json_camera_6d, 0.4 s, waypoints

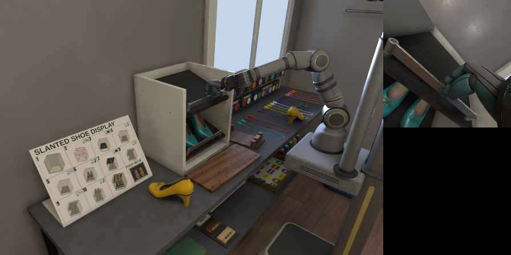R 75 -142 1245, -31 66 69, -61 -69 38, 0, tips 13 33 104, 21 43 106, 6 44 105. Base. Camera 773, 2 -89 -45
{"arm": {"position": [0.075, -0.142, 1.245], "rotation": [-0.730, 0.304, -0.612, -0.611, -0.692, 0.385], "gripper": 0.000, "thumb": [0.013, 0.033, 0.104], "index": [0.021, 0.043, 0.106], "middle": [0.006, 0.044, 0.105]}, "base": [0.000, 0.000, 0.000]}

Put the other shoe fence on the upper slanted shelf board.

{"arm": {"position": [0.068, -0.145, 1.245], "rotation": [-0.730, 0.304, -0.612, -0.611, -0.692, 0.385], "gripper": 0.000, "thumb": [0.017, 0.063, 0.087], "index": [0.016, 0.028, 0.099], "middle": [0.004, 0.031, 0.097]}, "base": [0.000, 0.000, 0.000]}
